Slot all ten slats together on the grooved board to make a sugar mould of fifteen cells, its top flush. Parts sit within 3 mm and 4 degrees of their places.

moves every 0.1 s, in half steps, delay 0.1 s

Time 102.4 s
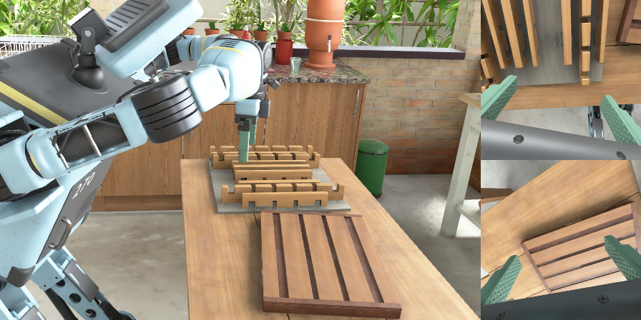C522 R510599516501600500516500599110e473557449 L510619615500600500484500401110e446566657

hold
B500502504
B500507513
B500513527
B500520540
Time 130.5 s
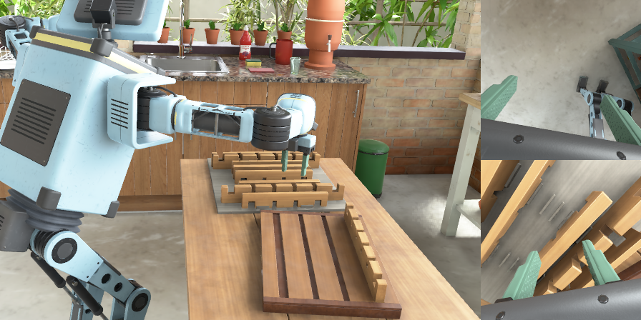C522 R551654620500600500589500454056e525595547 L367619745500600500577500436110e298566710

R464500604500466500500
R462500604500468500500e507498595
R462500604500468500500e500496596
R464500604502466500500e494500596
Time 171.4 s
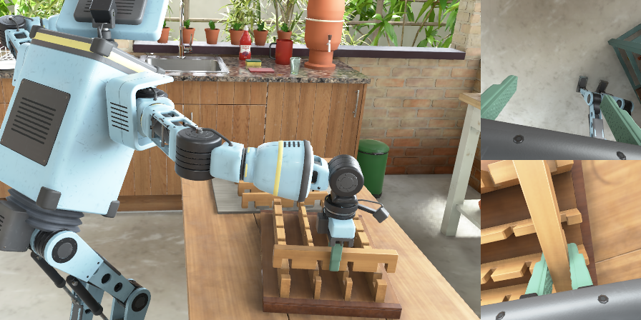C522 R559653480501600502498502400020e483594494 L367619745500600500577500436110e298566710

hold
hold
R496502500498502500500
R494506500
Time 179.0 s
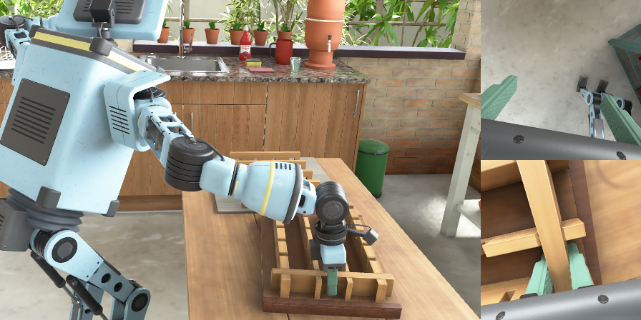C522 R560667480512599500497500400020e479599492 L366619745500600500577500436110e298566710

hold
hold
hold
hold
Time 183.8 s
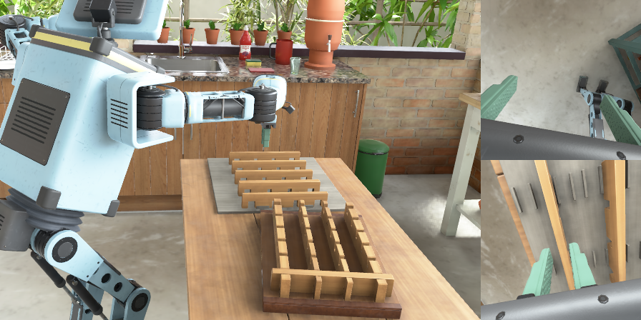C522 R532654680500600501514501401024e520595603 L367619745500600500577500436110e298565710

hold
R500524500
R500550500
R500570498
R500570500
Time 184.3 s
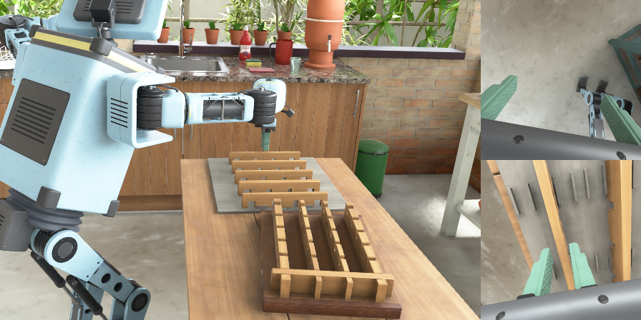C522 R532659680501600501514501401024e520598604 L366619745500600500577500436110e298566710

R500554500
R500532500
R500514500
hold
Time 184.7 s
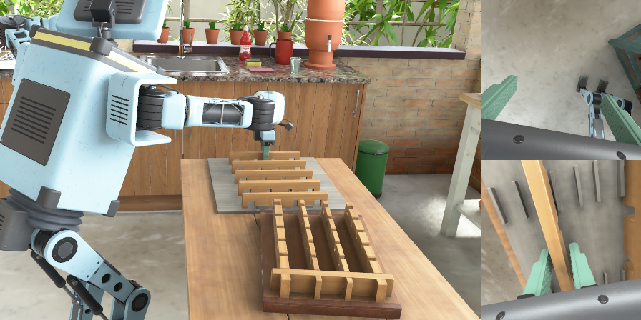C522 R532671680501600501514501401024e519603605 L367619745500600500577500436110e298566710

hold
R500500500500500502476
hold
hold
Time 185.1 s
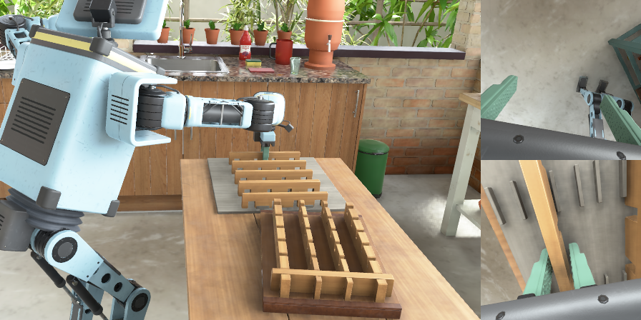C522 R532671680500600501514501401016e519604605 L367619745500600500577500436110e298566710

hold
hold
hold
R500476500
R500448500
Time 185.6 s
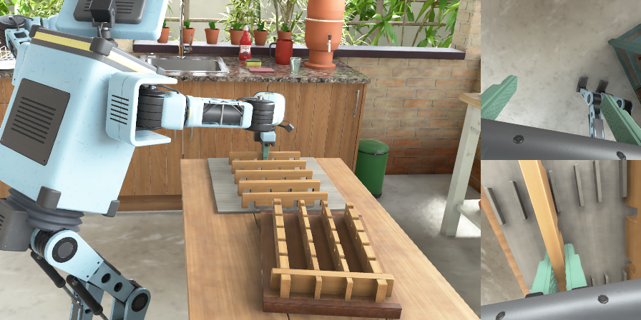C522 R532671680500600501514501401012e519604605 L367619745500600500577500436110e298566710

R500420498
R501410488
R509426452
R515454415500502500500e535470412
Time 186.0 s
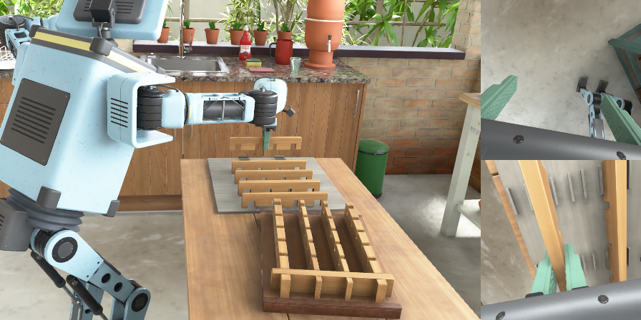C522 R532654678500600501514501401012e521597602 L366619745500600500577500436110e298566710

R518480393500504500500
R519494387
R517498387500502500500
R517502387498504502500
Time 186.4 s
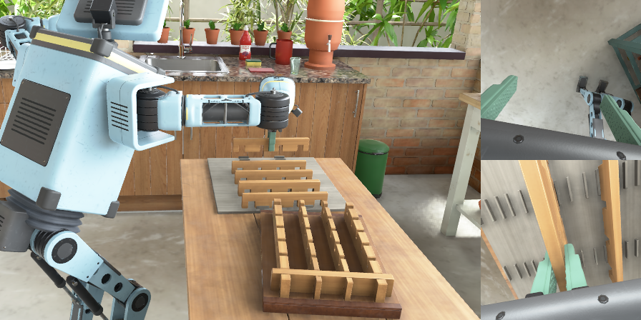C522 R536650655501600502512501401012e527593581 L367619745500600500577500436110e298566710

R519500387
R519500387500502500500
R517500387500504500500
R516500389
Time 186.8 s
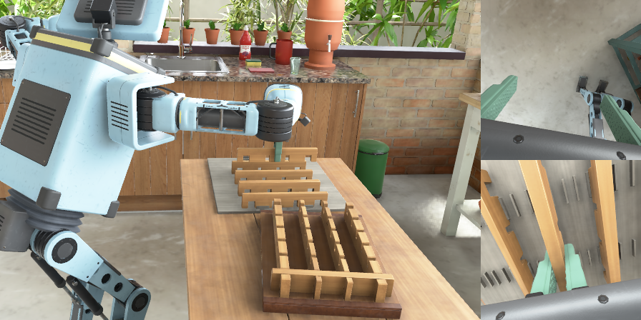C522 R539650631501600502510501401012e527593557 L367619745500600500577500436110e298566710

R518498389
R518498389498502500500
R518500389498504500500
R518500389500504500500
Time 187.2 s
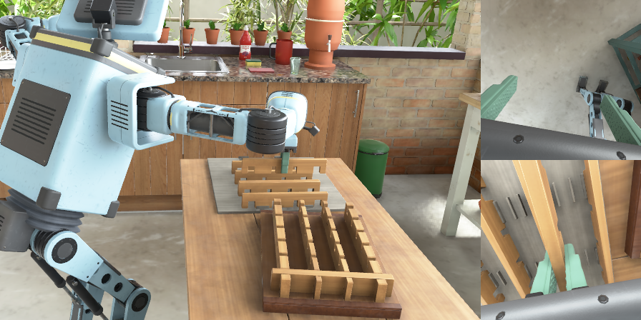C522 R543650607501600501508501400012e521593535 L367619745500600500577500436110e298566710

R518500389500504500500
R516498389
R516498389500504500500
R518498389
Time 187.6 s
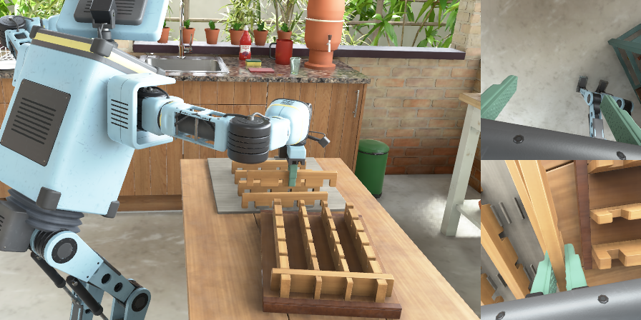C522 R547650582501600501506501400012e510593517 L367619745500600500577500436110e298566710

R518500389498504500500e445504443
R518500389
R518500389500502500500
R519500387500504500500
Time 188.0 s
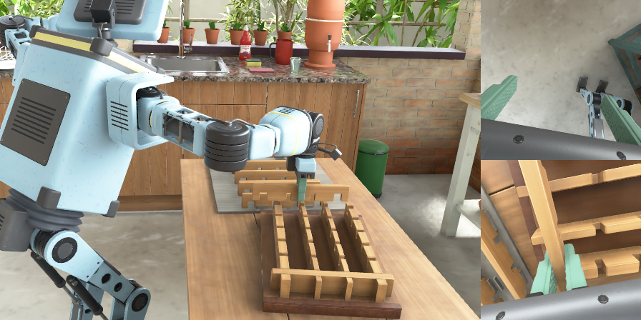C522 R551650558501600501503501400012e498593504 L367619745500600500577500436110e298566710

R518498389500504500500e456502469
R518498389e459504474
R516498389498504500500e463502478
R516498389e469498482
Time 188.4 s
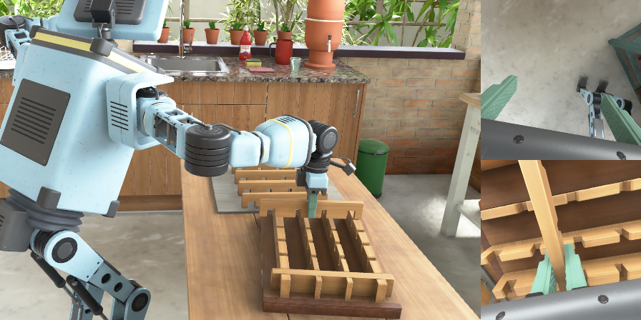C522 R555650534501600501501501400012e488593497 L367619745500600500577500436110e298566710

R518500389e479500489
R518500391500502500500e486500493
R516502401500504500500e490502495
R515502415e496500498
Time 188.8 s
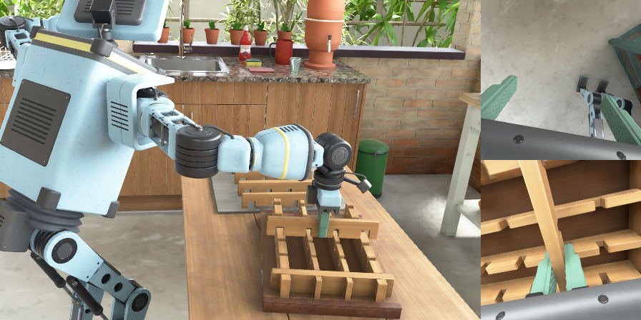C522 R558650510500600501499501400012e483593494 L367619745500600500577500436110e298566710

R512512437e504502502
R506520460
R503514480
hold
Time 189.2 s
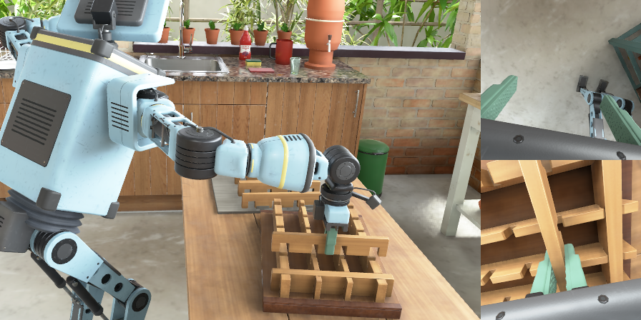C522 R560653498500600501498501400012e483593494 L367619745500600500577500436110e298567710

hold
hold
R500504502500502500500
R498508502
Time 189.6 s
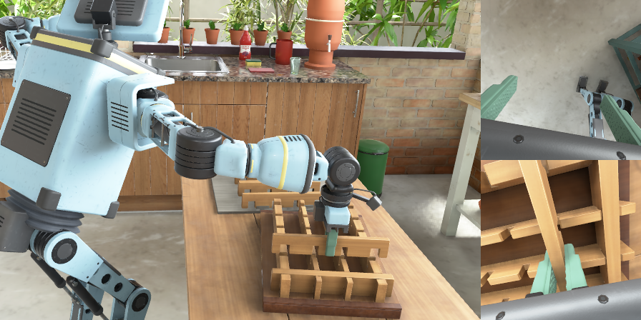C522 R560654497501600501498501400012e483593494 L367619745500600500577500436110e298567710

R500510502
R500508500
R500508500
R500510500
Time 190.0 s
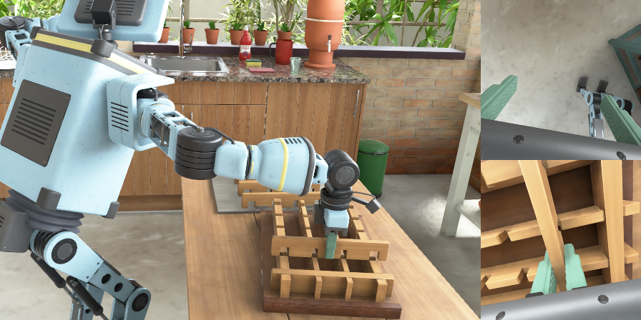C522 R560656497501600501497501400012e483594494 L367619745500600500577500436110e298567710

R500516500
R500522502
R500524502
R500522502500500500500
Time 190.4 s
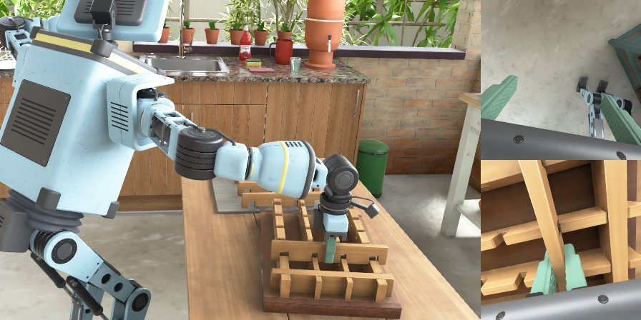C522 R560659497501600500497500400012e483594494 L366619745500600500577500436110e298567710

R500518502
R500514502
R500510502
hold
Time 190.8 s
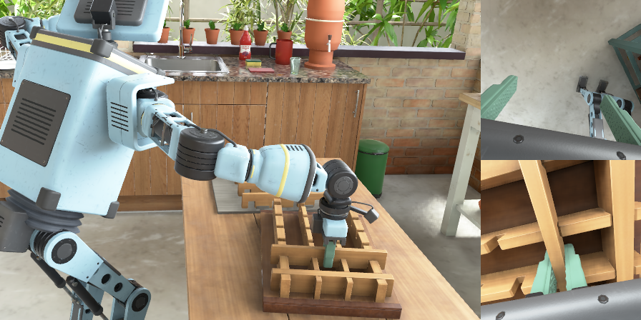C522 R560661497500600500497500400012e484594495 L366619745500600500577500436110e298567710

hold
hold
R502510500
R502520500
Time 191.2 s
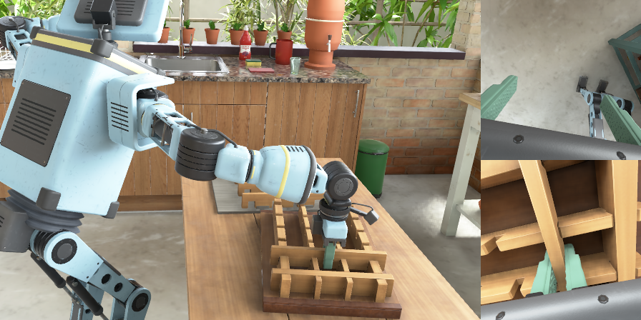C522 R560662497500600500497500400012e484594495 L366619745500600500577500436110e298567710

R502524500
R502524500e504510500
R502522500e502512500
R502518500 Le500496500
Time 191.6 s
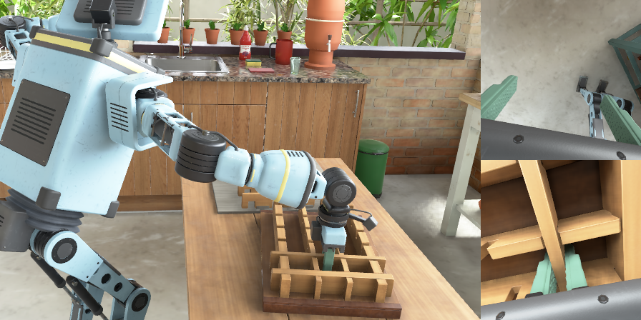C522 R560666497500600501497501400012e484595495 L366619745500600500577500436110e298566710

R502510500
R502506500
hold
hold
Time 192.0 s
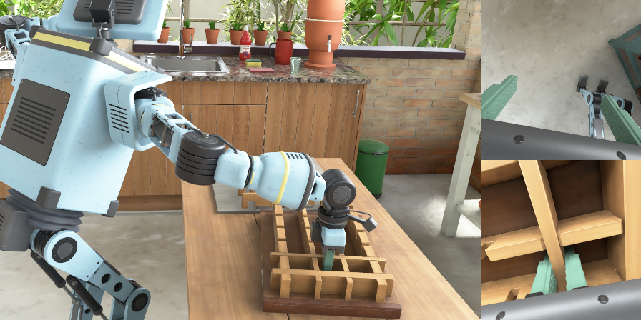C522 R560667497501600500497500400012e484597495 L366619745500600500577500436110e298566710

hold
R502504500500500500512
hold
hold
hold
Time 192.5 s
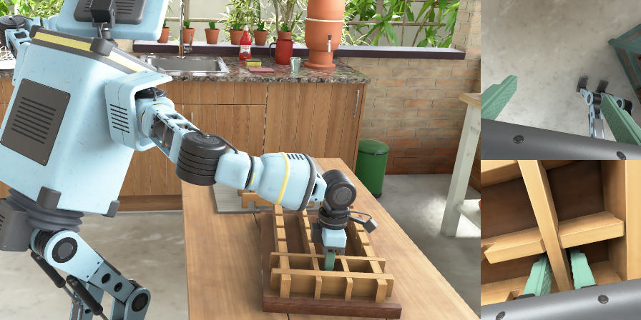C522 R560668497501600500497501400024e484597495 L367619745500600500577500436110e298566710

R500498500
hold
hold
hold
R500474500
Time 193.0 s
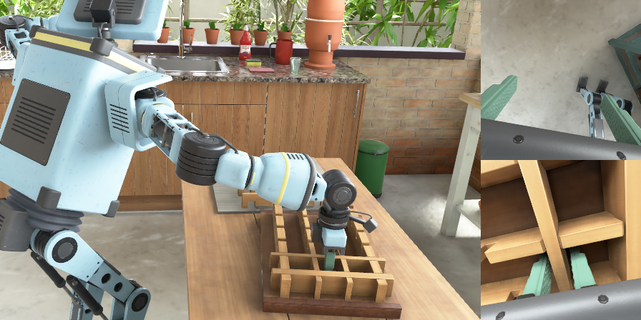C522 R560667497501600500497500400024e484597495 L367619745500600500577500436110e298566710

R500446502
R498424508
R497418520
R491440554500498502500
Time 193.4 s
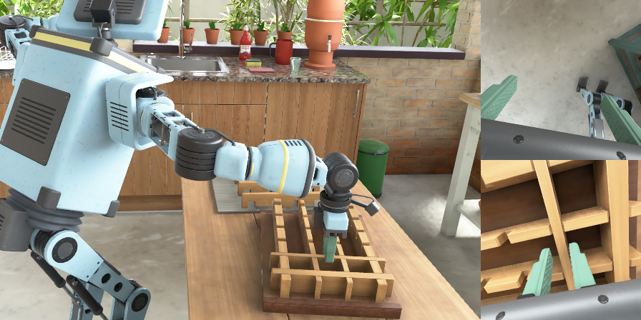C522 R560655499501600500497500400024e483594494 L367619745500600500577500436110e298566710

R485472589500496502500e500498500
R484494609500496500500e504506502
R483502613e512502507
R481506613500498500500e521500511
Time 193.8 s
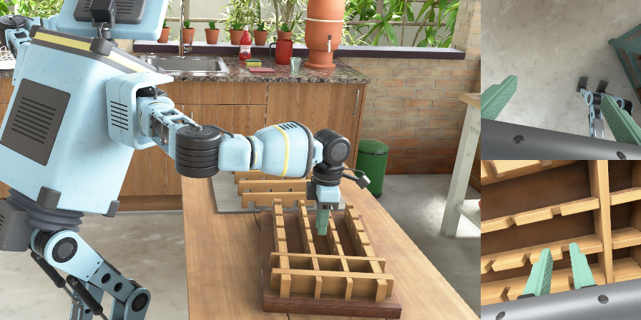C522 R557649518501600500499500400024e483592494 L367619745500600500577500436110e298566710

R482504611502496502500e527502516
R484504611502496502500e537500522
R482506611500496502500e539502524
R481502613
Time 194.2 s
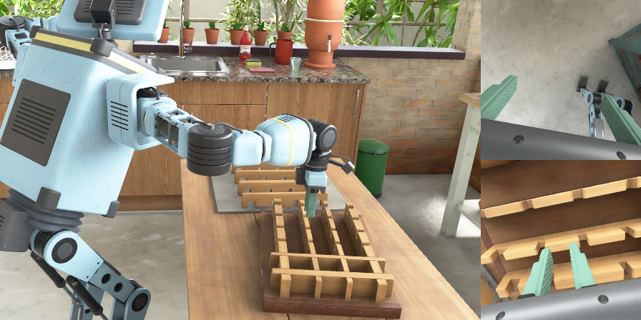C522 R553650542500600500502500400024e489593497 L367619745500600500577500436110e298566710

R482506611500496500500
R482506609
R482504611502498500500
R482504611502496500500
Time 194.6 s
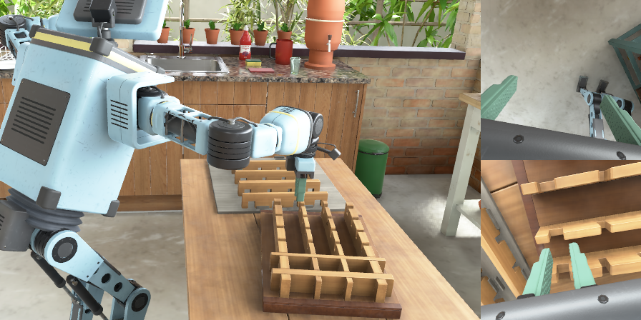C522 R549651566500600500504500400024e499592505 L367619745500600500577500436110e298566710

R484504611
R484504611500498500500
R484504611500496500500
R482506611
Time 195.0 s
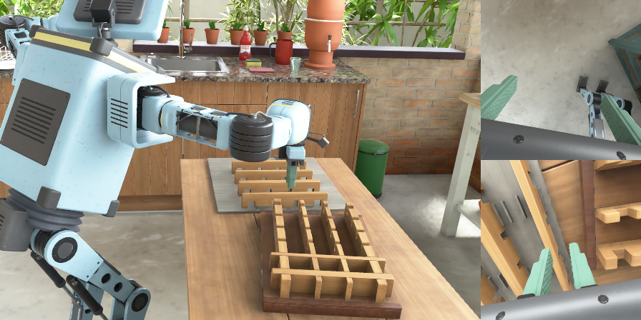C522 R546652590500600500506500400024e512592518 L367619745500600500577500436110e298566710

R482504611500498500500
R482504611502496500500e543498593
R484504611
R484502611500496498500
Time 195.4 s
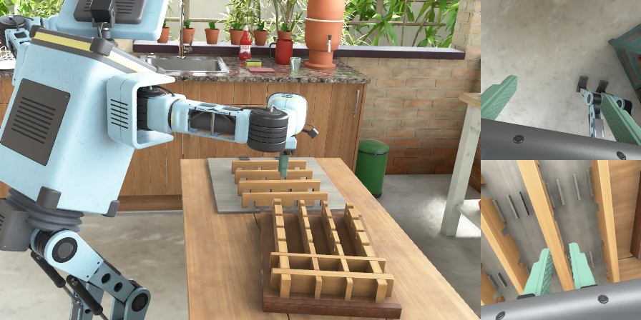C522 R542653615500600500509500400024e522593537 L367619745500600500577500436110e298566710

R482504609
R482504609500498500500
R482506609502496500500
R484504601
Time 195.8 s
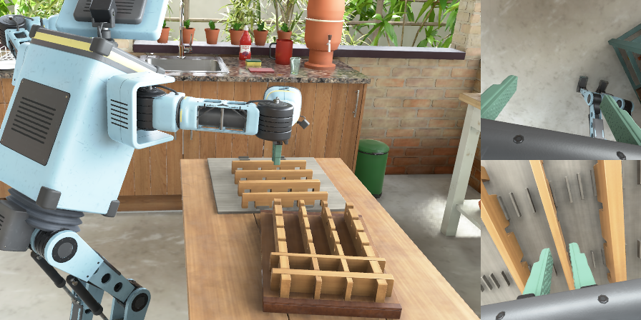C522 R538653639500600500511500401024e528594560 L367619745500600500577500436110e298566710

R487504587e497498582
R488502567500498500500
R491500550
R497500526
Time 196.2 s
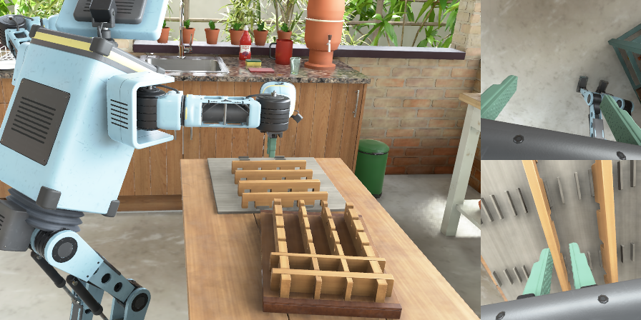C522 R535654656500600500513500401024e528594578 L367619745500600500577500436110e298566710

R500502508
hold
hold
R500524498
